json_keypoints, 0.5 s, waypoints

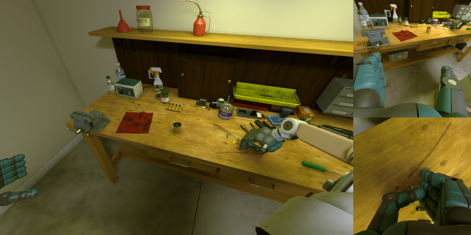R 365 -665 18, 41 11 -91, 87 24 42, 0, tips 0 18 159, 43 32 184, 14 32 184, -14 32 184, -43 32 184. L 609 352 149, 34 -85 -41, -91 -40 8, 156, tips 0 97 180, 43 -93 183, 14 -93 183, -14 -93 183, -43 -93 183. Camera 93 -41 694, 68 -35 -65, -46 -89 0
{"right": {"points": [316.4, -678.8, 127.1, 356.5, -667.7, 14.1, 374.0, -662.9, 22.6], "thumb": [0.0, 18.0, 159.1], "index": [42.7, 32.2, 183.9], "middle": [14.2, 32.2, 183.9], "ring": [-14.2, 32.2, 183.9], "little": [-42.7, 32.2, 183.9]}, "left": {"points": [568.7, 453.9, 197.8, 529.0, 316.6, 155.9, 689.9, 387.6, 142.3], "thumb": [0.0, 96.6, 180.2], "index": [42.7, -93.4, 183.4], "middle": [14.2, -93.4, 183.4], "ring": [-14.2, -93.4, 183.4], "little": [-42.7, -93.4, 183.4]}}

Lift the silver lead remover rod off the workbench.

{"right": {"points": [315.9, -677.8, 118.8, 356.0, -666.8, 5.8, 373.5, -662.0, 14.3], "thumb": [0.0, 17.6, 158.9], "index": [42.7, 30.9, 182.7], "middle": [14.2, 30.9, 182.7], "ring": [-14.2, 30.9, 182.7], "little": [-42.7, 30.9, 182.7]}, "left": {"points": [568.6, 453.8, 197.6, 529.0, 316.5, 155.8, 689.9, 387.5, 142.3]}}
